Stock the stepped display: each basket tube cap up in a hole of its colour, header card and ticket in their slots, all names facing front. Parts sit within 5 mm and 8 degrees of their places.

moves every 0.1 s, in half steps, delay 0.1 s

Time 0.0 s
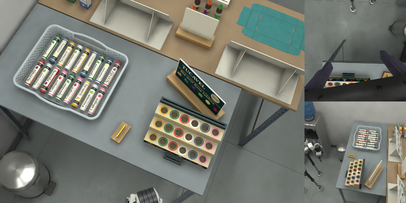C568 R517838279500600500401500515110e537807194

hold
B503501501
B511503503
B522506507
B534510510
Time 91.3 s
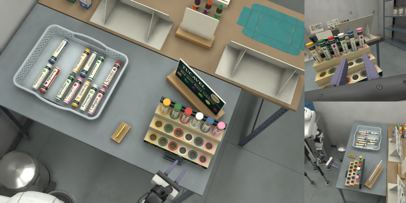C568 R555848319562516577578499438035e483919255

R484488532494492504500
R468476565487482509500
R452480592480476513500
R444498600478474514500
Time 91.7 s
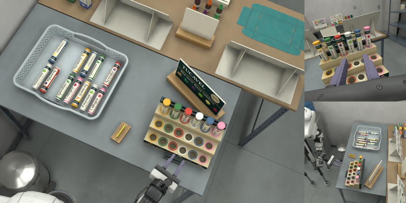C568 R551845328555523580583499444035e489915254

R436512602473476514500
R431520600470478512500
R427526594467482513500
R426530588465486512500
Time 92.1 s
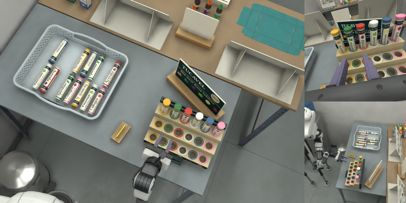C568 R538847349539543582591497458035e505903258

R421532584463488511500
R416532579463490511500e561416557
R414534576463494513500e565392545
R413536569463496513500e562370546
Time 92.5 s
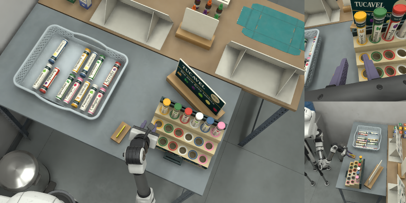C568 R522854366528566570594496466035e517889270

R410536565462498515500e553364555
R407536561462500515500e538360572
R406536561462502515500e521360584
R405536558463504515500e504368591
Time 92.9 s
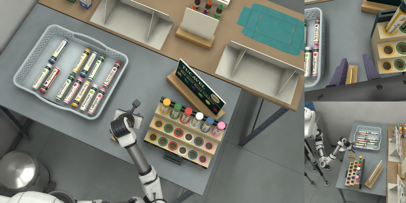C568 R504861380521584550594496468035e528862281

R403534557463506515500e486386605
R403532557465506516500
R401530556465506516500e455438618
R401534556465506516500e449444609
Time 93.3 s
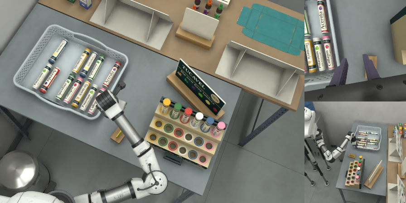C568 R484868392512596526593498464035e527840302

R403530557468506515500e439450606
R402528559470506516500
R403528562472506515500
R405530562473504514500
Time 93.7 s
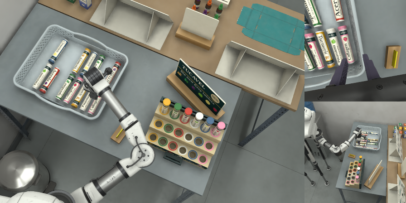C568 R464874404502600503592499460035e514831325

R408532564476504513500
R409532567477502511500
R413540569480502508500
R421546566483500507500
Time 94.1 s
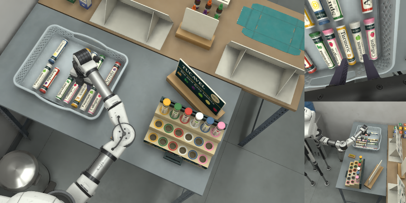C568 R445880417493599484591500458035e495834345

R437550556488500505500
R455546542494500504500
R477530524
R493512510
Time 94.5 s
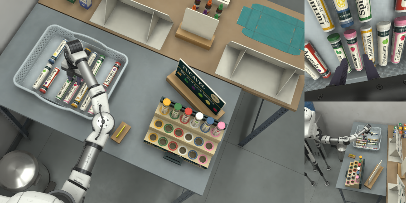C568 R433890427489596476591500458035e475839357

hold
R502500501500498500500
hold
R500500500500500500500
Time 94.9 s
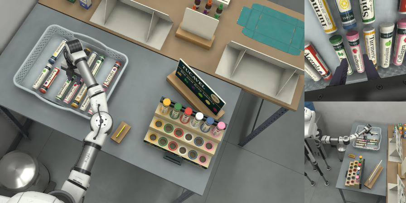C568 R433891428489597476591500459035e473840358

hold
hold
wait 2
R499500502
hold
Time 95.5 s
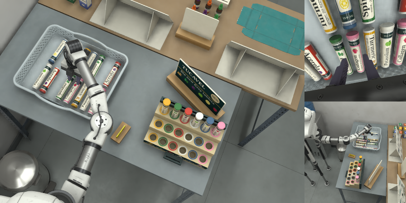C568 R433891428489597476591500458035e473840358

R499500502
hold
hold
R504524500500502500500
R507546499500504500500
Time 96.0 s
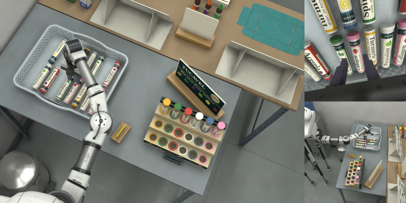C568 R433891428489597476591500458035e472840358

R507558499
R503552499
R501544498
R500538500
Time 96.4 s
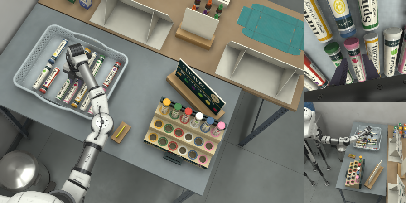C568 R434900428489597476590500457035e474844358

R500524500
hold
hold
hold
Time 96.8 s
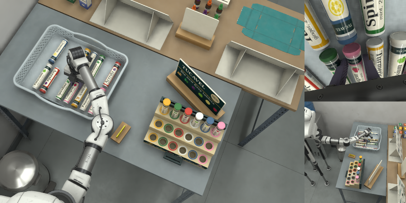C568 R434906428489597477590500457035e474847358

R500500500500500500465
hold
hold
hold
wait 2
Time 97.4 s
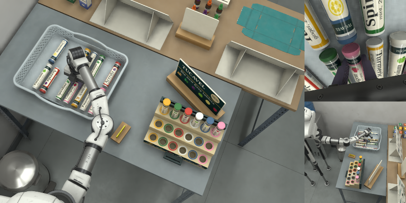C568 R434906428489597477590500457028e474847358

R500482500
R502450501
R507420495504500502500
R519408485507496504500
R537412469511492505500
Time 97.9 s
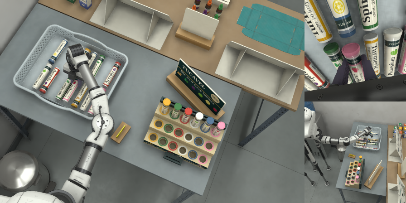C568 R435897428489597478590500457028e475843357

R557420457516490508500
R568428447522488511500e612486430
R573430442523486511500
R573432442524484510500
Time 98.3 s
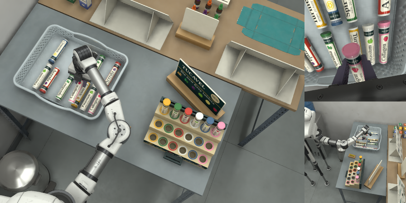C568 R445881420486598489593509464028e494836347

R573430442526484511500
R575434443526486511500
R577434444526486511500
R578436445527486509500
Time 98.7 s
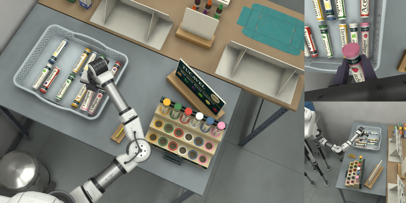C568 R460867408479598505595521476028e512835328

R578438445528486507500
R581442444528488507500e548524408
R583446445528490507500e541532407
R587450445529490505500
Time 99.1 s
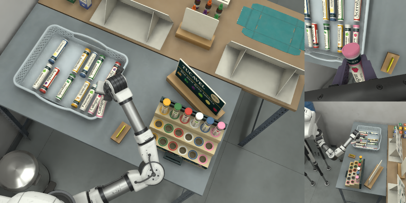C568 R476854397474594523595529490028e524837308

R590454444530492503500
R594460446528494502500
R595466447529498501500
R597474447530500499500
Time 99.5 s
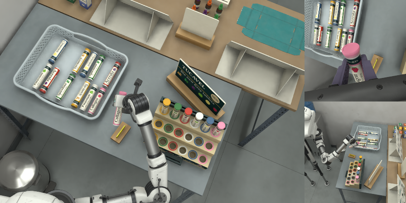C568 R494844385469586540595532502028e530844288

R602478447530502499500
R603486448526506497500
R605492449525508494500
R607498450526510493500
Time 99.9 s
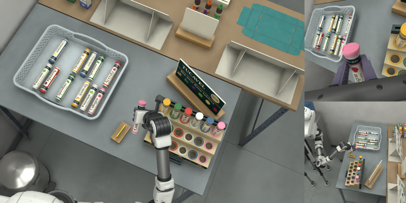C568 R514840374471577557595530507028e530853271

R610502449526512493500
R609506451524514492500e484552447
R609508451523516489500e482552455
R611510452521518488500e480546459
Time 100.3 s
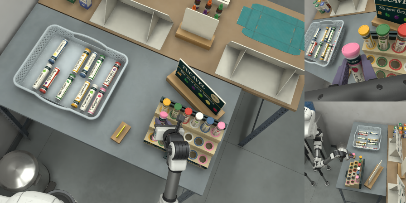C568 R536840363480567572597524505028e527863258

R611510452521518488500
R610514449520520487500
R610516449519520485500
R610516449519520485500
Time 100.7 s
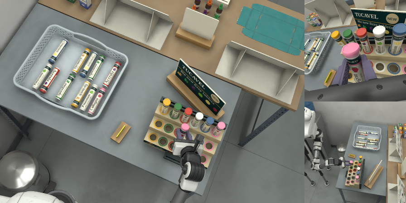C568 R559843353495556583599515495028e523872250

R611516450519520485500
R603514453518520486500
R584512461515518487500
R557508475509512491500
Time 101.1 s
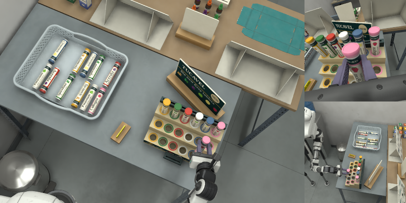C568 R581846342512545589598506483028e519878246

R527504486504506495500
R506500496501502498500
hold
R499498502
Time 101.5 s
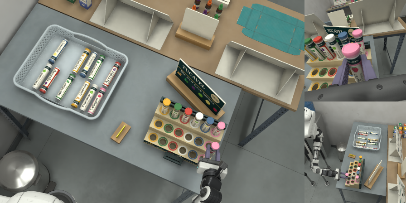C568 R588848338519540590597503478028e518880246

hold
R502502505
R509520527
R518538549
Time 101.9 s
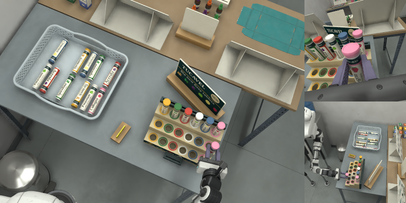C568 R588847339519540589597503478028e518880246

R523548562
R525544559498502499500
R518530545
R513516529
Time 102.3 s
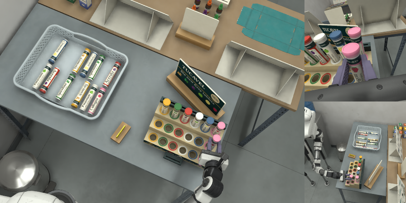C568 R593856350519541589597502478028e519881253

R508506520
R506504514
R504502511
R501502503502500501500
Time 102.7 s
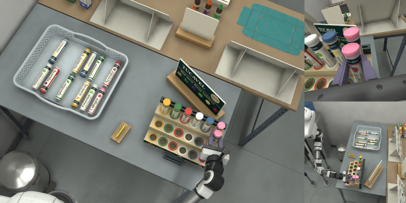C568 R595858355520541589597502477028e520880256

R497504492508500497500
R495508484516500495500
R492514480520500492500
R493518483517500493500
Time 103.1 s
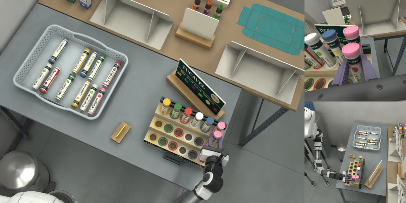C568 R594859353521536591597502477028e518884255

R495524488512500495500
R497528496
R498524499
R500518500
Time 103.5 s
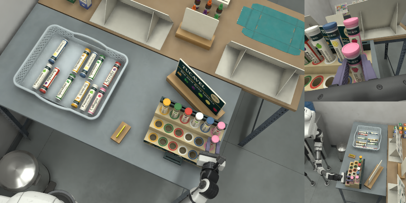C568 R593864351522528594597500477028e513892254

hold
hold
hold
R500500500500500500510
R500500500500500500507
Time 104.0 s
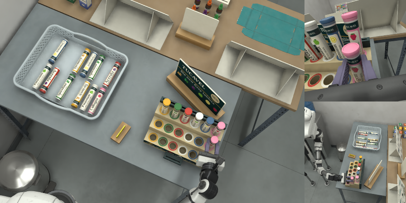C568 R593866351522528593597500477028e512893254

hold
hold
hold
hold
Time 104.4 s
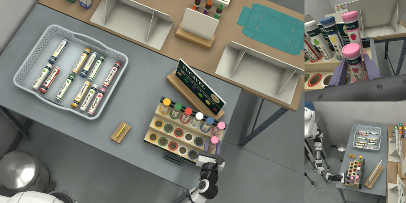C568 R593866351522528593597500477035e512893254

R498498495
R495496482
R493490465
R490484448
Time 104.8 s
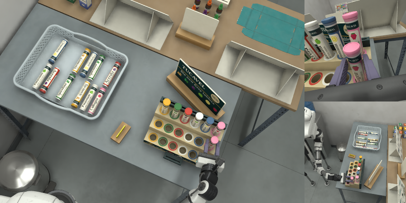C568 R593866349522528593597500477035e512893254

R472480448500492496500
R442480465503482486500
R416482490503474479500
R403488511503470475500
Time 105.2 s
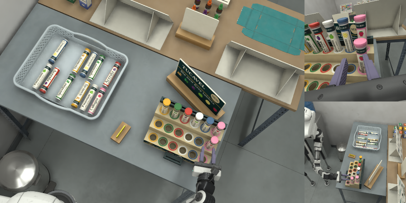C568 R584862340517526595599494484035e509895248

R399492524502468472500
R394496535501468471500
R392498543499468470500
R391502549498468472500
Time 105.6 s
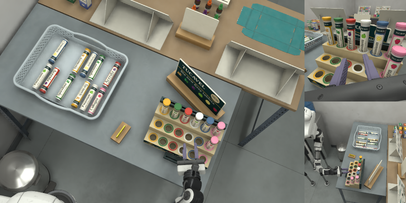C568 R564860346501523597597475505035e504901249

R393506554498470472500
R393508559496470471500
R394510562496472471500
R398512563494474472500
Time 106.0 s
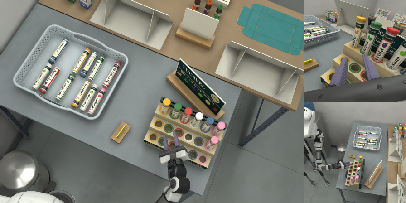C568 R542861357486527595586456525035e502905253

R399514566494474472500
R400514567493474474500
R402516568494476475500
R406516570494476475500
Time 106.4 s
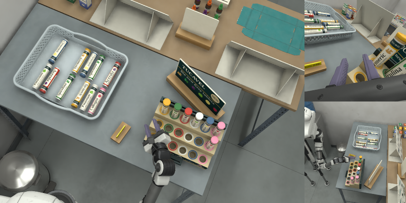C568 R522864371475535590571443542035e503905259

R406516570495476473500
R407516570494476472500
R407518570493476474500
R409518571493476474500
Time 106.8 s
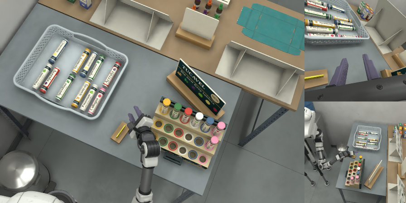C568 R503868386468545583551434555035e508901268

R411520572494476475500
R411520572494478475500
R411520572494478475500
R411520572494476472500
